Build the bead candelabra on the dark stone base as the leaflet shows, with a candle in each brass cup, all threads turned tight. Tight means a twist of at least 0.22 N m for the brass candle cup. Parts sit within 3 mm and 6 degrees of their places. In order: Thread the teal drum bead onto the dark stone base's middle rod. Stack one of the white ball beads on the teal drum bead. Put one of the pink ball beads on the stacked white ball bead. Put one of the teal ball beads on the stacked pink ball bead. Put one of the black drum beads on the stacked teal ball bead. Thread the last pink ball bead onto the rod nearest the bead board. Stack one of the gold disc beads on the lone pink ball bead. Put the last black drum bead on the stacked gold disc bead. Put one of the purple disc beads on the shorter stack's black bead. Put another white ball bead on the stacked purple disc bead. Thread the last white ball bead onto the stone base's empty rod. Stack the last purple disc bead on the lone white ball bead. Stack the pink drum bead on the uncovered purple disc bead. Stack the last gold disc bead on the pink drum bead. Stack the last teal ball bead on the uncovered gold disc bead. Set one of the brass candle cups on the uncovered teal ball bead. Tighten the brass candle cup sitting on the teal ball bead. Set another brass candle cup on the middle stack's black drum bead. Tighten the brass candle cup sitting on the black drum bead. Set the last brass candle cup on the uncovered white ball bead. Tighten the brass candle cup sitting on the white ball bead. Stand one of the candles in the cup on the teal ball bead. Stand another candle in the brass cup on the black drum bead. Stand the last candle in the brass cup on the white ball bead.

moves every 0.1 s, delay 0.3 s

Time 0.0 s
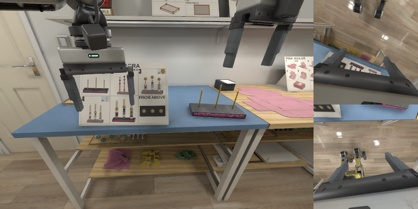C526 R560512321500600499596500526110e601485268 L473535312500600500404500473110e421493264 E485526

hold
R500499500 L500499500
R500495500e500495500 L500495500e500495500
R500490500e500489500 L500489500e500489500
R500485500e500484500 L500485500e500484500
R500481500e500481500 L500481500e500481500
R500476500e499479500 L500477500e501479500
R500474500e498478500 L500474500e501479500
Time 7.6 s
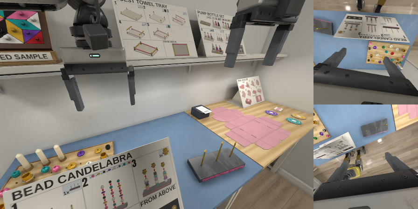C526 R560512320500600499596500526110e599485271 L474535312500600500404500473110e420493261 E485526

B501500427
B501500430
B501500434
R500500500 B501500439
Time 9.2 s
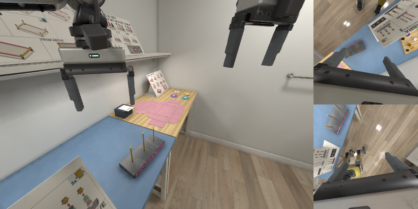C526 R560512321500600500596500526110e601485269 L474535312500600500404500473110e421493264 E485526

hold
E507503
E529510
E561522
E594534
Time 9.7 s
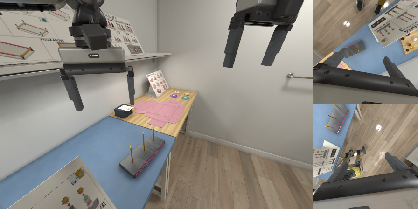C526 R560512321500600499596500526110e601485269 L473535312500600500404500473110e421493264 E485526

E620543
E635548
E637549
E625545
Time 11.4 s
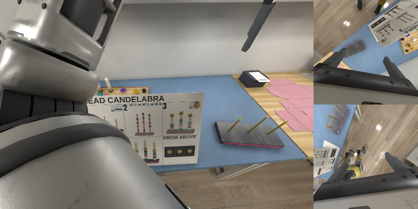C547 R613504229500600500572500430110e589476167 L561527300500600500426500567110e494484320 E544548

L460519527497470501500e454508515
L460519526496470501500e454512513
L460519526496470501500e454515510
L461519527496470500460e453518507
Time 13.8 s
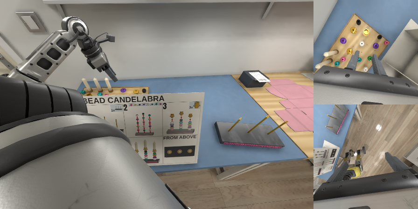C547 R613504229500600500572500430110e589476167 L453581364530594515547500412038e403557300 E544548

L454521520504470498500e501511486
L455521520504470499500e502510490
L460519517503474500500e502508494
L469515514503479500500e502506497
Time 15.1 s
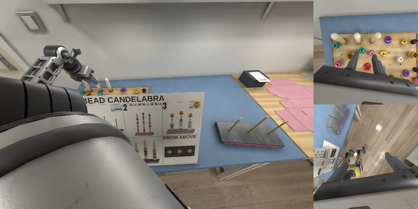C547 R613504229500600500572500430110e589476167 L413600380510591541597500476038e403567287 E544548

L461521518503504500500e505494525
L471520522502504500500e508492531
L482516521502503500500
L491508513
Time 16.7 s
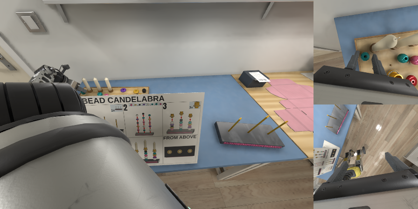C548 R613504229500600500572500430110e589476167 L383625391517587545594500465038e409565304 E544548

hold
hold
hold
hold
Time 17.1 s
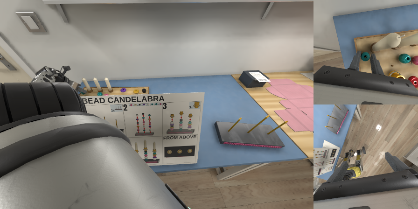C547 R613504229500600500572500430110e589476167 L383626391517587546594500465025e410566304 E544548

hold
L500479500
L500458500e489490491
L501449500e489487493
L503449500500501500500e490486495
L513452499500502500500e491489493
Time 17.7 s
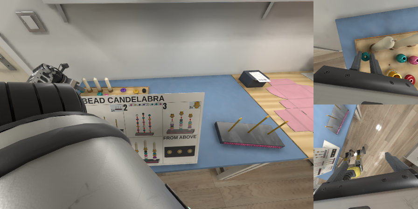C548 R613504229500600499572500430110e589476167 L383619391517587546594500465024e408565303 E544548

L525459497500502500500e493496491
L538474495499502500500e496503489
L549487495500503499500e499509489
L554495494500503499500e500510489
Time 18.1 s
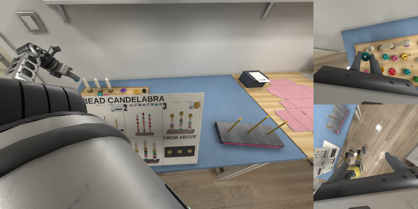C547 R613504229500600500572500430110e589476167 L387598390518587545593501463024e404559299 E544548

L555497494500503499500e501508493
L555497494e502506497
L555497494500503499500e502504500
L554497493e502501504
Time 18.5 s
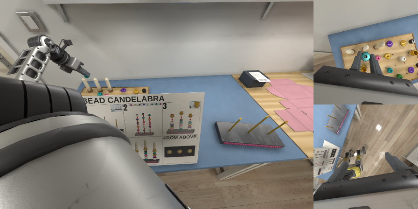C548 R613504229500600500572500430110e589476167 L409592388519587545592501460024e403562294 E544548

L554497494500503500500e503500508
L555496494500503500500e504497512
L555496494500503499500e504494515
L555496494500503499500e504491518
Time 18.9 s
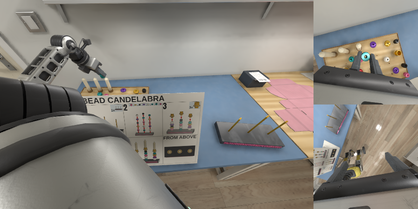C547 R613504229500600500572500430110e589476167 L433590385521587544590501457024e403564294 E544548

L554497494500503499500
L553496493500503500500e502473525
L554496492e502460529
L554496491500502499500e508455532
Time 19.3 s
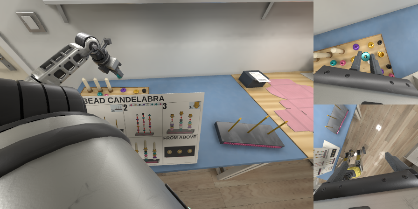C547 R613504229500600500572500430110e589476167 L457588382523587543588501453024e405561300 E544548

L554496490500503499500e514455533
L554496489500503499500e522459535
L554496487499503500500
L553495485499503500500
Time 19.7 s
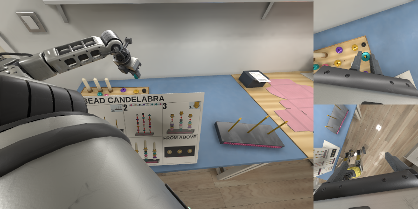C547 R613504229500600500572500430110e589476167 L481587378524587542587501450024e407546313 E544548

L552495485500503499500
L552495484
L552495482500502500500
L551496481500503500500
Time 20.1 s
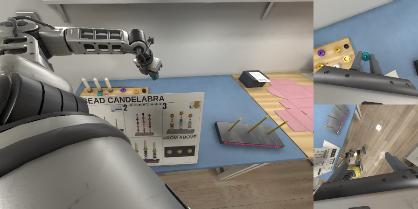C548 R613504229500600500572500430110e589476167 L505585372526588541584500446024e420529328 E544548

L550496480500503500500
L550495479500503499500
L550494477500503499500
L549495476
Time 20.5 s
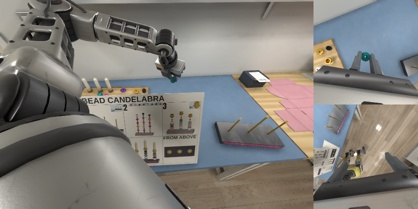C547 R613504229500600500572500430110e589476167 L528583364527588540582500443024e440520338 E544548

L548495475500502500500e550490500
L547494474500503500500e549490496
L547494473500503500500e548493493
L546495472500503499500e547496490
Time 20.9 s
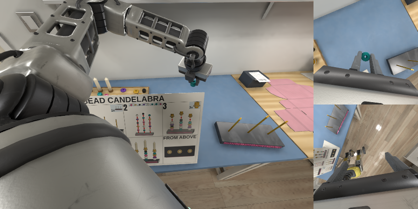C547 R613504229500600500572500430110e589476167 L550581353529588539580500441024e463515342 E544548

L545495471500503499500
L545494469
L544494468500502500500
L543495467500503500500
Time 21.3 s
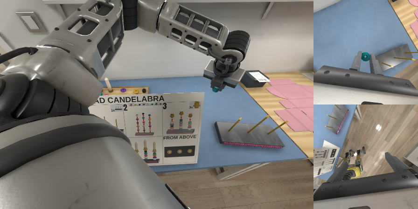C547 R613504229500600500572500430110e589476167 L571579341530588538578500437024e485512339 E544548

L543494467500503499500
L542495466500503499500e540501471
L541495466501503500500
L537495470
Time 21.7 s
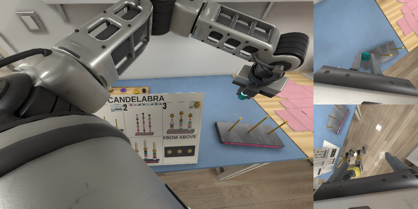C547 R613504229500600500572500430110e589476167 L591576326531588536575500434024e504512330 E544548

L530496476500502499500
L516497486
L505499496
hold
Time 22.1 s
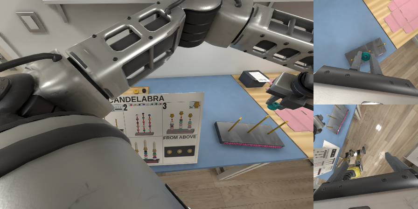C547 R613504229500600500572500430110e589476167 L608574312532588536573501432024e521514317 E544548

hold
L500511501
L500522501
L500524501
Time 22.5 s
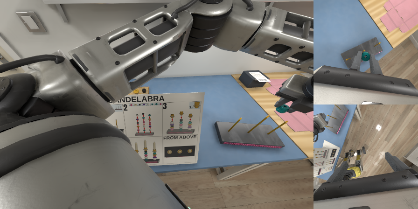C548 R613504229500600500572500430110e589476167 L611574310534587535572500431024e524515313 E544548

L500519501
L500510500
hold
hold
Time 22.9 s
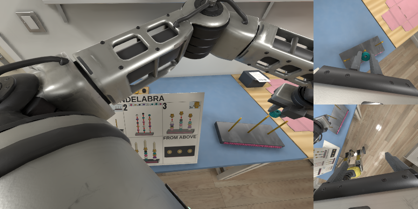C548 R613504229500600500572500430110e589476167 L611582310534587535572500431024e525519313 E544548

L506501508
L511504514
L508507510
L504508504
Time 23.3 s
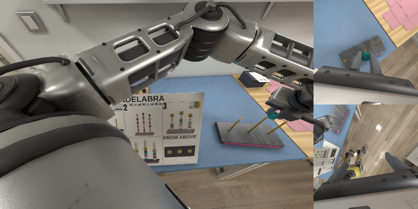C547 R613504229500600500572500430110e589476167 L611584311534587535572500431024e525520313 E544548

L501509501
L500512500
L500520500
L500528500
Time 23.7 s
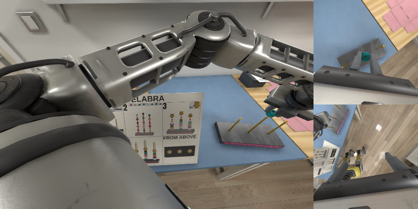C547 R613504229500600500572500430110e589476167 L614587315534587535572500431024e527523312 E544548

L500535500
L499538500
L500539500
L500539500
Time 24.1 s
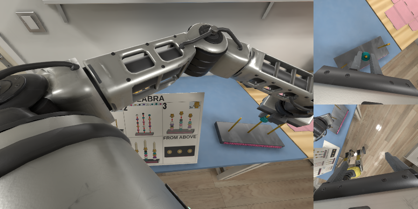C547 R613504229500600500572500430110e589476167 L614597315534587535572500431024e528528311 E544548

L500536500500500500500
L499531500500500500512
L499518500
hold
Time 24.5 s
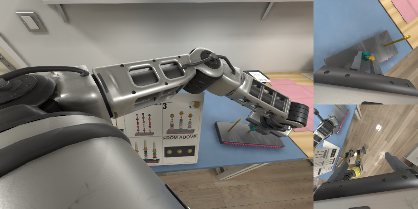C547 R613504229500600500572500430110e589476167 L614614315533588535573500431024e529539308 E544548

L500500500
hold
hold
L500480499
L499459498
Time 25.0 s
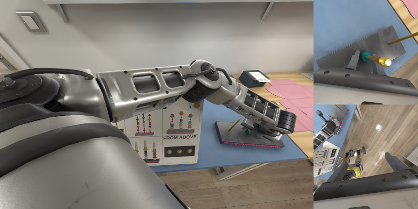C547 R613504229500600500572500430110e589476167 L614621315534587535573500431036e530544306 E544548

L498449498
Re500500500 L497447498500499501500e496464509
L495447501500495501500
L491449504500491500500
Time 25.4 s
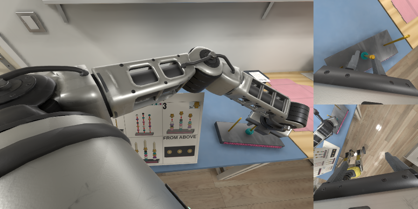C547 R613504229500600500572500430110e589476167 L614609314534587535572500431036e529538309 E544548

L481460513499487500500
L470474522499485501500
L463489530500484501500
L459499534500483501500
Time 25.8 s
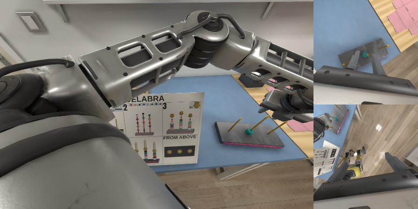C547 R613504229500600500572500430110e589476167 L610586315530587538579500438036e527524312 E544548

L457504536499482500500
L457505536499482500500
L456505535500483501500e473494519
L456505534500483501500
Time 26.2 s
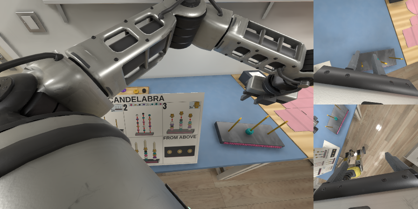C547 R613504229500600500572500430110e589476167 L593582329519588544592500460036e517517322 E544548

L456504533499483500500
L454505531499483501508
L452505528500483501500
L451505525500483500500
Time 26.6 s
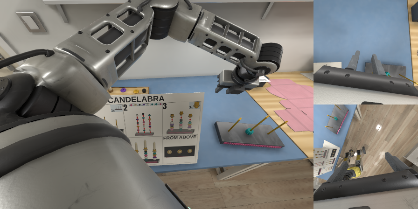C547 R613504229500600500572500430110e589476167 L574584344507588546599500486036e504515331 E544548

L450505521500483500500e466499511
L448506518499483500500e467497508
L447506515499483501500e464499507
L446505511500482501500
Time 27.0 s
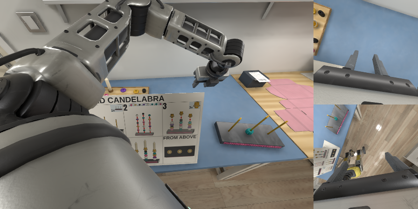C547 R613504229500600500572500430110e589476167 L552587356495589546599500512044e489515338 E544548

L446506507500482500500
L446506504499483500500
L446507500499483500500
L445507497500483500500e455514497
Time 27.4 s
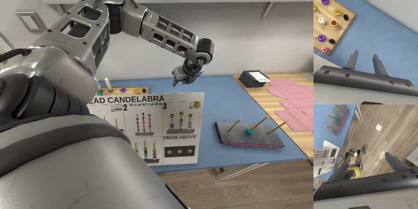C547 R613504229500600500572500430110e589476167 L528589362482589542592500538044e473515342 E544548

L445506495500483500500
L445506493499483500500
L446507491499483501500
L447507491500483501500
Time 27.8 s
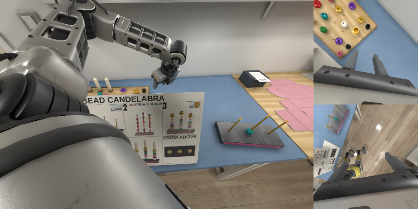C547 R613503229500600500572500430110e589476167 L504592362473589536579499561044e453518342 E544548

L447507491500483500500
L446507492500483500500
L446506492499483500500
L446506491499483500500
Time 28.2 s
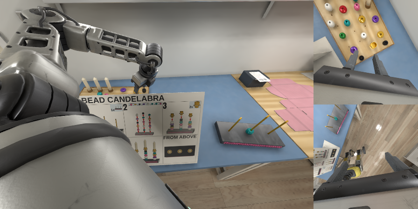C547 R613503229500600500572500430110e589476167 L480594358465590527560500580044e433525336 E544548

L447507490500483500500e464514464
L447507491500483500500e469508463
L446506491500483501500e473508462
L447506491500483500500e478511462
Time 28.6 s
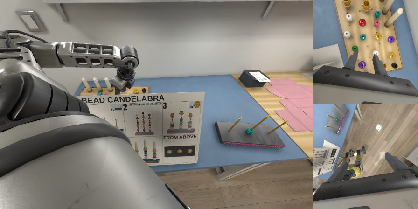C548 R613503229500600500572500430110e589476167 L456598354460590516537500593044e413535322 E544548

L448507491500483500500e481509463
L448509491500483500500e485506466
L452516492500483500500e490505473
L460525493500484500500e494504482
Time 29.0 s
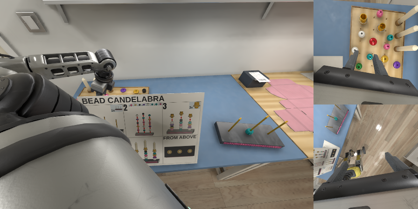C547 R613504229500600500572500430110e589476167 L432601350458590505512500599044e401539305 E544548

L474531495500489500500e499503495
L488531498500494500500e501503502
L496518500
L499505500
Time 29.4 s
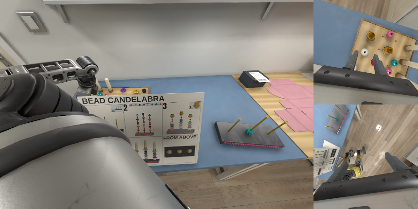C547 R613504229500600500572500430110e589476167 L412610347458591494487500599044e396542293 E544548

hold
hold
L501510500
L501521501
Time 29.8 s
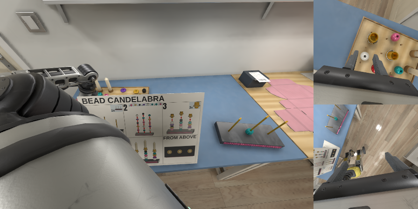C547 R613504229500600500572500430110e589476167 L410616347458591493484500599044e396543293 E544548

L501523502
L500520501
L500511500
L500503500
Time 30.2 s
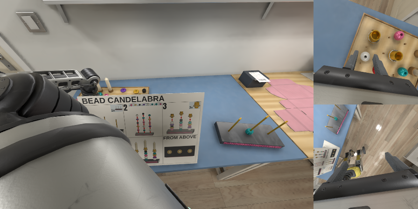C547 R613504229500600500572500430110e589476167 L411622347458591493484500599044e397543295 E544548

hold
L500500500500500500476
hold
hold
hold
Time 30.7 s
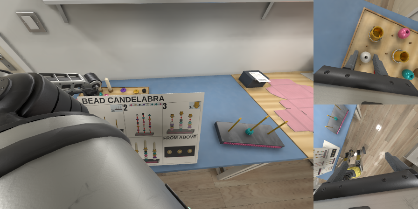C547 R613504229500600500572500430110e589476167 L411627347458591493484500599044e398543298 E544548

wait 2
L504483501500504500500e497501492
L511467503500508500500e495500488
L525468506500512500500
L538476510500515501500
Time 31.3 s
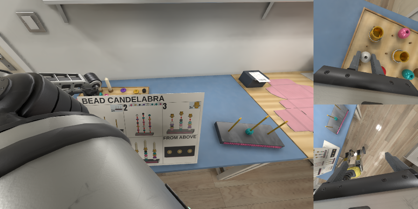C547 R613504229500600500572500430110e589476167 L411627347458591493484500599030e398543298 E544548

L547481513500516501500
L550483514500516500500
L551483513500516499500
L552483513500516499500
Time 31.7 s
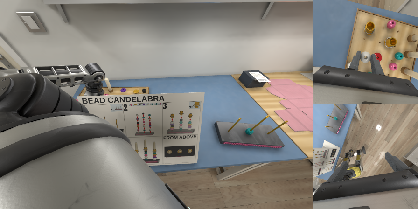C547 R613504229500600500572500430110e589476167 L421614350457590501502500600030e398541299 E544548

L552483513499517500500
L552483513499517500500
L551483513500516500500
L551483513500516500500
